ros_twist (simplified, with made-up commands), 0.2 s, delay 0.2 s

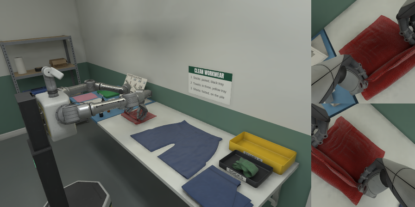R 678 -54 38, -57 -3 -82, 82 4 -57, 3, tips 17 42 134, 25 60 135, 6 62 135, -11 57 132. L 677 150 39, -57 1 -82, -82 3 57, 3, tips 17 -43 132, 25 -62 134, 7 -63 134, -11 -59 132. Base. Camera -181 -1475 851, 55 74 -38, 79 -62 -6

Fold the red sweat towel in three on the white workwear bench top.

right_twist: {linear: {x: 0.007, y: 0.001, z: -0.008}, angular: {x: -0.01, y: 0.03, z: 0.00}}
right_gripper: {position: 0.000}
right_thumb: {thumb_x: 0.000, thumb_y: 0.000, thumb_z: 0.000}
right_index: {index_x: 0.000, index_y: 0.000, index_z: 0.000}
right_middle: {middle_x: 0.000, middle_y: 0.000, middle_z: 0.000}
right_ring: {ring_x: 0.000, ring_y: 0.000, ring_z: 0.000}
left_twist: {linear: {x: 0.003, y: -0.001, z: -0.006}, angular: {x: 0.00, y: 0.04, z: 0.00}}
left_gripper: {position: 0.000}
left_thumb: {thumb_x: 0.000, thumb_y: 0.000, thumb_z: 0.000}
left_index: {index_x: 0.000, index_y: 0.000, index_z: 0.000}
left_middle: {middle_x: -0.004, middle_y: 0.006, middle_z: 0.001}
left_ring: {ring_x: 0.000, ring_y: 0.000, ring_z: 0.000}
cmd_vel: {linear: {x: 0.000, y: 0.000}, angular: {z: 0.00}}
